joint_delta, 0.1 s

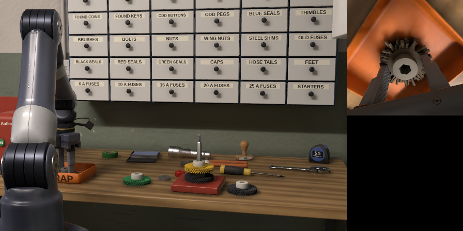R joints -28 31 94 0 56 48, 431 197 34, -1 0 -100, -34 -94 0, 50. Torso joints 448. Camera -778 -781 406, 89 43 -13, 44 -90 0

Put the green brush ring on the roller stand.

R501495498500507499500
